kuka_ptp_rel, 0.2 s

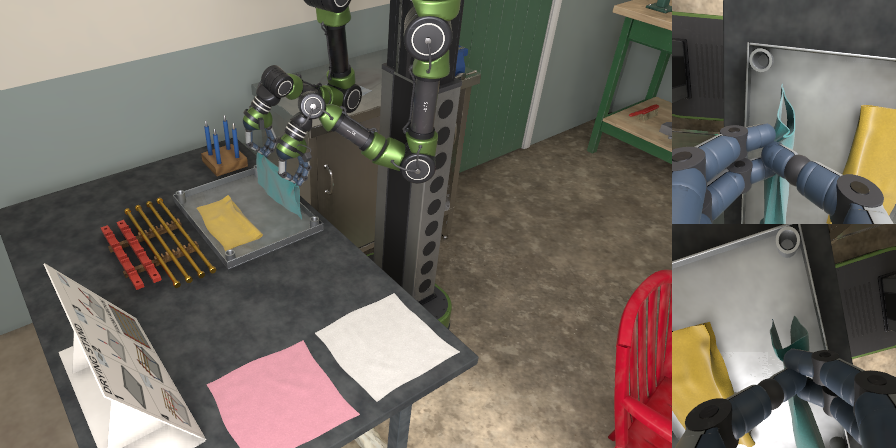R joints -15 -17 141 -17 -86 -158, 374 -176 959, 0 0 -100, -98 21 0, 0, tips 0 6 140, 12 9 145, -12 15 145. L joints -41 -7 131 -25 -91 -148, 377 23 957, 1 0 -100, 100 -1 1, 0, tips 0 -6 140, 12 -15 146, -12 -10 144. Torso joints 654. Base. Camera 1121 1298 1918, -46 -65 -61, -82 58 0

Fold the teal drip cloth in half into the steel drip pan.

R: PTP_REL {A1 2.30, A2 -2.49, A3 0.80, A4 1.34, A5 2.15, A6 -1.44}
L: PTP_REL {A1 -2.69, A2 -0.26, A3 -0.68, A4 -1.17, A5 -0.13, A6 2.32}
